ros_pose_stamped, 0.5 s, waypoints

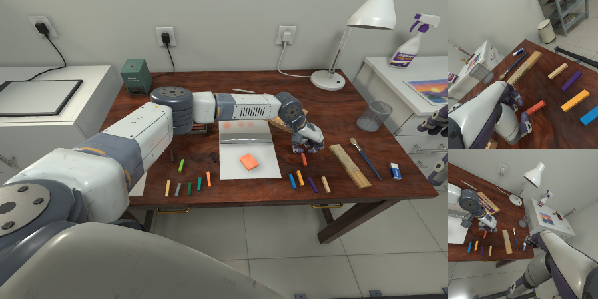R 449 -168 1080, 0 0 -100, 100 0 0, 96, tips 15 -12 123, 21 106 124, 4 106 125, -13 107 122, -28 104 102. L 636 -15 770, 2 -3 -100, -44 90 -4, 6, tips 18 -32 106, 18 -62 108, 6 -43 74, -10 -40 66, -21 -39 60. Base. Camera 117 36 1325, 55 30 -78, 47 -88 0
right_pose: {position: {x: 0.4495, y: -0.1680, z: 1.0805}, orientation: {x: -0.707, y: -0.707, z: 0.000, w: 0.000}}
right_gripper: {position: 0.0960}
right_thumb: {thumb_x: 0.0150, thumb_y: -0.0120, thumb_z: 0.1231}
right_index: {index_x: 0.0211, index_y: 0.1056, index_z: 0.1242}
right_middle: {middle_x: 0.0040, middle_y: 0.1063, middle_z: 0.1253}
right_ring: {ring_x: -0.0125, ring_y: 0.1067, ring_z: 0.1216}
right_little: {little_x: -0.0281, little_y: 0.1044, little_z: 0.1022}
left_pose: {position: {x: 0.6360, y: -0.0149, z: 0.7701}, orientation: {x: -0.226, y: 0.974, z: -0.017, w: 0.006}}
left_gripper: {position: 0.0058}
left_thumb: {thumb_x: 0.0176, thumb_y: -0.0319, thumb_z: 0.1064}
left_index: {index_x: 0.0179, index_y: -0.0621, index_z: 0.1076}
left_middle: {middle_x: 0.0064, middle_y: -0.0432, middle_z: 0.0741}
left_ring: {ring_x: -0.0096, ring_y: -0.0403, ring_z: 0.0656}
left_little: {little_x: -0.0212, little_y: -0.0390, little_z: 0.0596}
base: {forward: 0.0000, left: 0.0000, turn_left: 0.000}

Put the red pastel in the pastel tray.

right_pose: {position: {x: 0.4493, y: -0.1681, z: 1.0804}, orientation: {x: -0.707, y: -0.707, z: 0.000, w: 0.000}}
left_pose: {position: {x: 0.6183, y: -0.0229, z: 0.7524}, orientation: {x: -0.222, y: 0.975, z: -0.018, w: 0.005}}
left_gripper: {position: 0.0057}
left_thumb: {thumb_x: 0.0176, thumb_y: -0.0318, thumb_z: 0.1067}
left_index: {index_x: 0.0179, index_y: -0.0619, index_z: 0.1075}
left_middle: {middle_x: 0.0058, middle_y: -0.0435, middle_z: 0.0736}
left_little: {little_x: -0.0207, little_y: -0.0392, little_z: 0.0593}
base: {forward: 0.0001, left: -0.0001, turn_left: 0.000}
